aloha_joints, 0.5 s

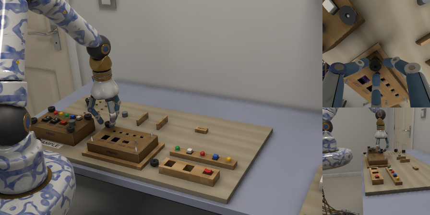R joints -25 25 -30 119 19 40 49, 451 -3 91, 0 0 -100, 41 -91 0, 34, tips 0 -25 147, 22 12 146, -22 12 147. Torso joints 534. Base. Camera -592 -832 766, 77 46 -44, 48 -87 -7
[-0.442, 0.436, -0.527, 2.081, 0.329, 0.704, 0.847, 0.24, 0.000, -0.025, 0.147, 0.022, 0.012, 0.146, -0.022, 0.012, 0.147, 0.534, 0.000, 0.000, 0.000]

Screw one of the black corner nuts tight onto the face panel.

[-0.202, 0.396, -0.247, 2.082, 0.154, 0.679, -0.127, 0.24, 0.000, -0.025, 0.147, 0.022, 0.012, 0.146, -0.022, 0.012, 0.147, 0.534, 0.000, 0.000, 0.000]
